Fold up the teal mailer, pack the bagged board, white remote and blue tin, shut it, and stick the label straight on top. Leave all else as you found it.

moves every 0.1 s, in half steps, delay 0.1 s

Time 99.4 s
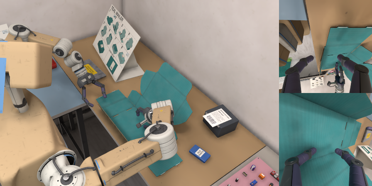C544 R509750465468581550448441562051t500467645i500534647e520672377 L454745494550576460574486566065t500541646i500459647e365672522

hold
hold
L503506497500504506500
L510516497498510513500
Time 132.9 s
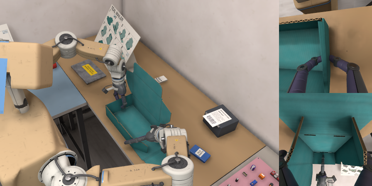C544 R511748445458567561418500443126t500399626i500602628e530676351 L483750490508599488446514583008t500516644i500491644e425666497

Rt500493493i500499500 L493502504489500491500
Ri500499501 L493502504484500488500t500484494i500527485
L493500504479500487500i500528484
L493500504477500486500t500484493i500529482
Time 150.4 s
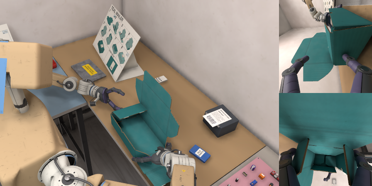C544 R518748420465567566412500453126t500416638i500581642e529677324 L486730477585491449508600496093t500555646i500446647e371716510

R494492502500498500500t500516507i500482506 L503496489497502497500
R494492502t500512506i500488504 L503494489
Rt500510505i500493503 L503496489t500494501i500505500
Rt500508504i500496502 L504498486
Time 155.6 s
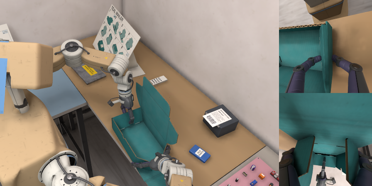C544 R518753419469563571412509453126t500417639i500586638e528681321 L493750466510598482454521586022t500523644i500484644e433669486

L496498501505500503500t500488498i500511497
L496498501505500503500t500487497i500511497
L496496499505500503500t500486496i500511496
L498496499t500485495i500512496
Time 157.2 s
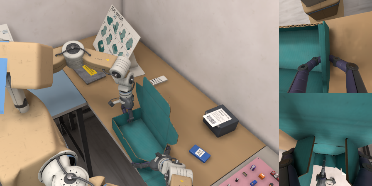C544 R518753419469563572412509453126t500417639i500586638e528681320 L493750467507599486453516587005t500515644i500493643e435668483

L499496496502500499500t500477488i500523486
L498496494507500502500
L498498494510502505500t500476487i500525485
L500500492514502506500e522490449
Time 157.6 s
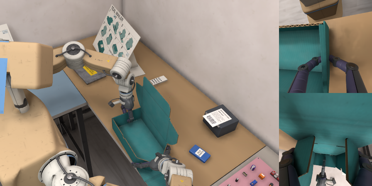C544 R518753419469563572412509453126t500417639i500586638e528681320 L493750467505599490453511588004t500515644i500494643e436668479

L500500494514500506500t500475487i500525484e522492447
L498500494512500505500
L498500494507500504500
hold
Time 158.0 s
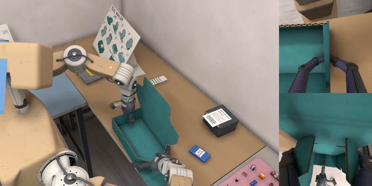C544 R518754419469563571412509453126t500417639i500586638e528681320 L493751467500600499453501588003t500515644i500495642e439667471

L499502496502500499500t500475486i500523486
L497506497
L497508497
L499510496
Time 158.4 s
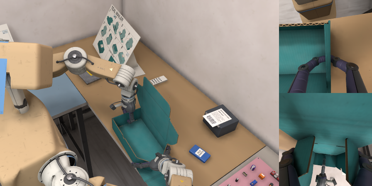C544 R518753419469563571412509453126t500417639i500586638e528681320 L493751467500600500452500588003t500515644i500495642e440667470

L498510494
hold
Lt500477489i500525484
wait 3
L497506497493502496500
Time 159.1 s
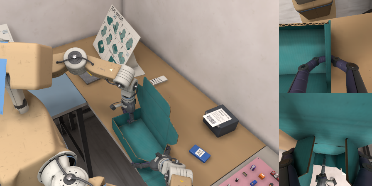C544 R518753419469563571412509453126t500417639i500586638e528681320 L493751467500600501452500588002t500515644i500496641e440667470

L497504497486502494500
L496498499480500489500
L496494499475500487500
L496492499475500487500
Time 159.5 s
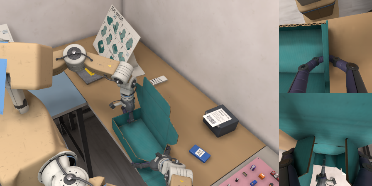C544 R518754419469563571412509453126t500417639i500586638e528681320 L493751467505599491453511588003t500515644i500495642e435667481

L496490499478500488500i500526482
R493498511 L495490504487498491500
R492498521500496500500 L491494511494494495500
R490498535500494500500 L486496521498492499500i500528480
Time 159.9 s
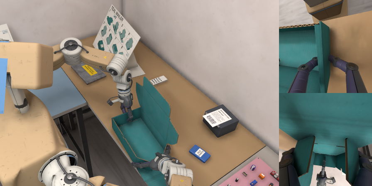C544 R518753420469563571412509453126t500417639i500586638e528681321 L492750468511597480453523585003t500514644i500494643e431668489

R489498545500492500500 L482498531498492499500
R489496552499492498500 L481498535498494499500
R488496550499492498500 L481498533498496499500
R488498541499492498500 L483496528498496499500
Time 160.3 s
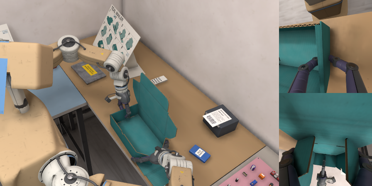C544 R517753429465562570415509449126t500417639i500586638e530682331 L489750475513597480448523582003t500514644i500495643e426669495

R489498533500494500500 L486496521
R491498519 L492496509
L498496501
hold
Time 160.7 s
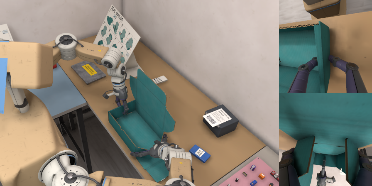C544 R516753434462562569416509446126t500417639i500586638e530682336 L486750479513597480447524581003t500514644i500494643e424669498

hold
R495496504t500513506i500481508
R497496503t500504502i500494503
R498494499t500499499i500501499
R499494496t500497497i500503498
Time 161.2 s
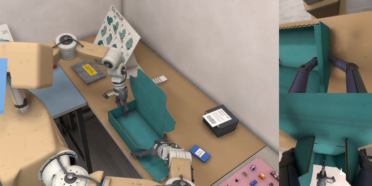C544 R516753434462562569416509446126t500416639i500586638e530682336 L486750479513597480447524581003t500514644i500494643e424669498

R503494491t500495496i500505498e500490500 L498496499
R509494483t500485489i500514492 Lt500481491i500527481
R519494467496500501500t500483487i500515490 Lt500488495i500520487
R528496454493498504500t500489492i500509494 Lt500494499i500513493
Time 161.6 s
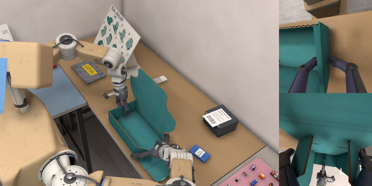C544 R518752431462562568416509446126t500404631i500598632e530680333 L487750479513597480447524581003t500513644i500493643e425669498

R533494444489498505500t500497498i500502498 Li500512493
R534494441489500505500
R530492453491500505500 Lt500493497
R521492464493498504500t500506505i500494504 Lt500491497i500516492
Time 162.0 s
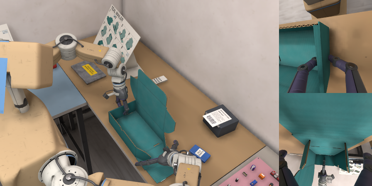C544 R525752420460565565416503445126t500399626i500601629e530678328 L487750479513597480447524581005t500514645i500492644e424669498

R512492478t500512510i500487508
R505490488t500512510i500487509
R503488495t500512509i500489507
R501488496t500512508i500487508 Li500517490
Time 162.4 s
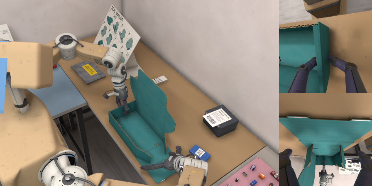C544 R528751415458566562417500445126t500410636i500589638e529676326 L487750479513597480447524581005t500514645i500492644e424669498

R500488494t500511507i500487508
R500488494t500510506i500488506
R500488494t500508503i500488503
R502488493t500507502i500489501
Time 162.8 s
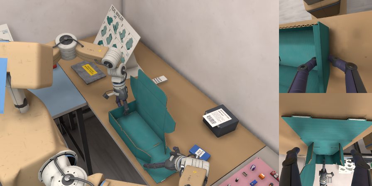C544 R529749414458566562417500445126t500423644i500576645e529675325 L487750479513597480447524581005t500514645i500492644e424669498

R503488495t500506500i500487500
R503488495t500505500i500488500
R500488494t500510500i500488500
R500486494t500510500i500488500
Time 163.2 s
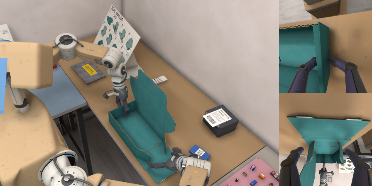C544 R530747413458566562417500445112t500432646i500560646e529674324 L487750479513597480447524581005t500514645i500492644e424669498

R500486494t500509500i500488500
R501486496t500507500i500488500
R501486496t500507500i500489500
R501486496t500508500i500495500
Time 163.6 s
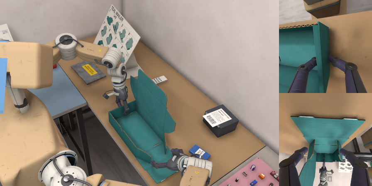C544 R531745411458566562417500445083t500445646i500544646e529673323 L487750479513597480447524581005t500514645i500492644e424669498

R501486496t500509500i500495500
R499486496t500510500
R499486496t500509500i500498500
R499484496t500499500i500495500 Lt500493498i500518490
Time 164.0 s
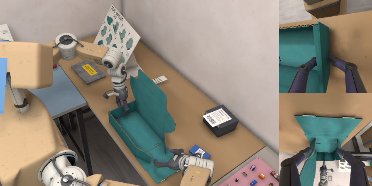C544 R531742410458566562417500445066t500456646i500538646e528672322 L487750479513597480447524581005t500514645i500492644e424669498

R499484498t500509499i500481497
R498484499t500504500i500496500
R498484499i500506501
R496482501 Lt500493498i500514492
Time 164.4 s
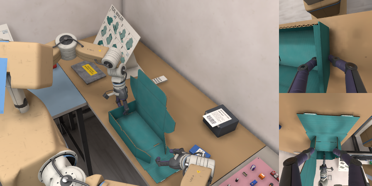C544 R532740410458566562417500445048t500463646i500527645e528671321 L487750479513597480447524581005t500514645i500492644e424669498

R486476515 Lt500496499i500510495
R471470534 Lt500497499i500507496
R455466558 Lt500498500i500505498
R443466574e510484545 Li500504498
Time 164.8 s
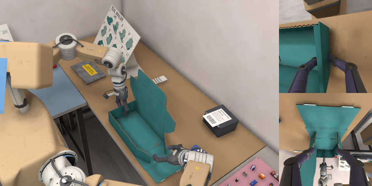C544 R529736413458566562417500445059t500462646i500538647e528669322 L487750479513597480447524581006t500514645i500492644e424669498

R439472579 Lt500499500
R441482581 Li500503499
R443490580 Li500503499
R438492586502500501500 Lt500499500i500502499
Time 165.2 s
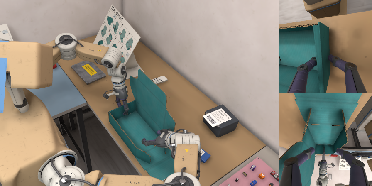C544 R518731429458567562417500444060t500462646i500538647e530667332 L487750479513597479447524581008t500515646i500490645e424669498

R438494590504502501500
R436496593505502503500
R436496593505500503500e491510588 Li500504499
R438496590505500503500e485506588
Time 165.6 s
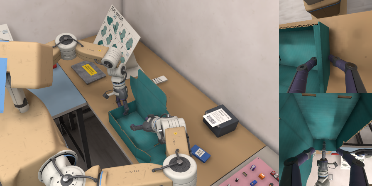C544 R504730451457564563417499445060t500462646i500538647e529669353 L487750479513597479447524581009t500515646i500489645e424669498

R443496582504502501500
R449496574504502501500
R457496563504502501500
R464498553504500501500
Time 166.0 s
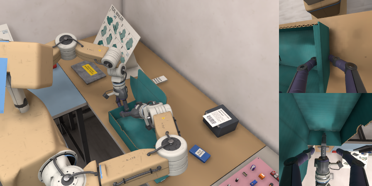C544 R492730468456562565417499444060t500462646i500538647e525671368 L487750479513597479447525581009t500515646i500489645e424669498

R473502542
R479508534
R485512526
R490510516
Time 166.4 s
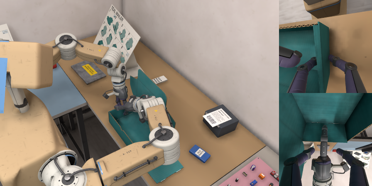C544 R487731476456561565417500444060t500462646i500538647e522673374 L487750479513597479447525581009t500515646i500489646e424669498

R494506508
Lt500498499i500503499
hold
hold
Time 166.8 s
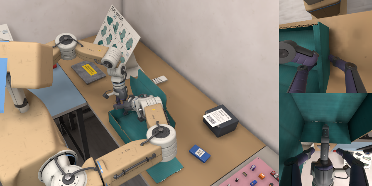C544 R486733478456561566417500444060t500462646i500538647e520674377 L487750479513597479447525581009t500515646i500489645e424669498

Li500504498
hold
R499498496
hold
R499498496
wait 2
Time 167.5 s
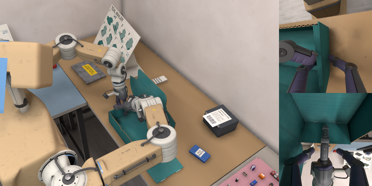C544 R486733478456561566417500444060t500462646i500538647e521674376 L487750479513597479447525581009t500515646i500489645e424669498

Lt500497499i500507497
Lt500495498i500512495
Lt500494498
R497498497 Li500512495
R497500497 Li500510495
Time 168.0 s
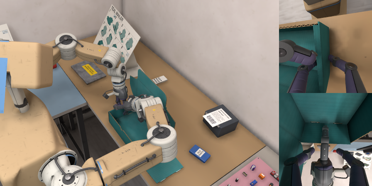C544 R486733478456561566417500444060t500462646i500538647e521674376 L487750479513597479447525581006t500514645i500492644e424669498

Lt500495499
R499502498 Li500509496
R498502499
R497502497 Lt500496499i500508497
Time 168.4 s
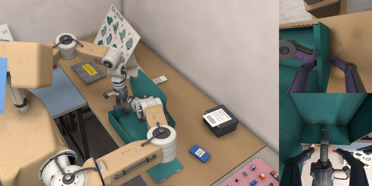C544 R486734478456561566417500444060t500462646i500538647e521675376 L487750479513597479447525581006t500514646i500492644e424669498

R497502497 Li500507497
R499504498 Lt500497499i500506497
R499506498 Li500505498
R498506499
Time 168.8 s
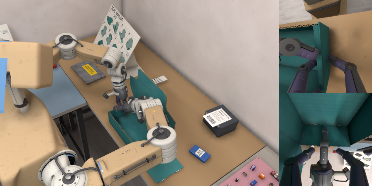C544 R486735478456561566417500444060t500462646i500538647e521675376 L487750479513597479447525581006t500515646i500491645e424669498

R498508499 Li500504498
R498506499 Lt500497499
R499504496
R499504496
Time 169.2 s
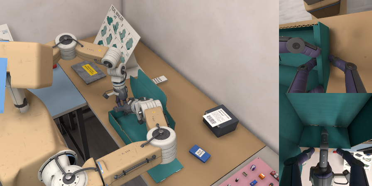C544 R486736478456561566417500444060t500462646i500538647e520676377 L487750479513597479447525581007t500515646i500491645e424669498

hold
hold
hold
Ri500500499
Rt500499500
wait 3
Ri500500501
L499498496
hold
hold
R499508498 L497498497t500495498i500509496
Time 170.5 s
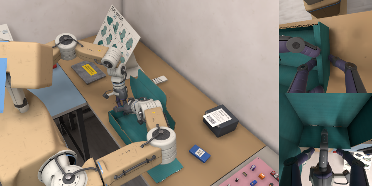C544 R486736478456561566417500444060t500462646i500538646e521677376 L487750479513597479447525581007t500515646i500491645e424669498

R499510498 Lt500494498i500511495
R499516496 Lt500493497i500512494
R499522496 Lt500492497i500513493
R499524496i500500501 Lt500491497i500514493
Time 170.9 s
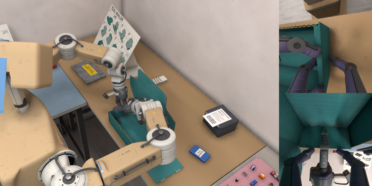C544 R486736478455560566417500444060t500462646i500538646e521677376 L487750479513597480447524581005t500515646i500493644e424669498

R499528496
hold
Li500513493
hold
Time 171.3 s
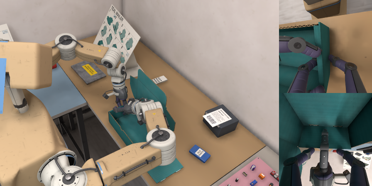C544 R486737478455559567417500444060t500462646i500538646e521678376 L487750479513597480447524581005t500515646i500493644e425669498

Ri500500502
hold
Lt500492497i500512494
Ri500499502
hold
Lt500493497
hold
R499526496
R499522496 Lt500491497i500513493
R498514494 Lt500490497i500515492
R498506494
R499500496t500499501 Lt500492497i500513493
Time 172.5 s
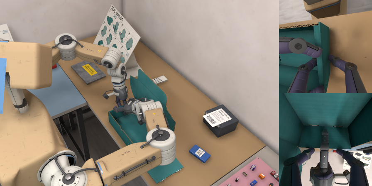C544 R486737478455560566417500444059t500462646i500538647e520678377 L487750479513597480447524581005t500515646i500493644e425669498

R499498496 Lt500495498i500507496
R499496496 Lt500498499i500501499
Li500501500
Ri500500499
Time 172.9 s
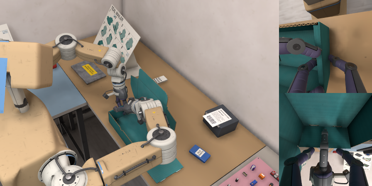C544 R486736478456561566417500444060t500461647i500538648e521677376 L487750479513597479447524581007t500515646i500491644e424669498

hold
hold
Rt500500499
hold
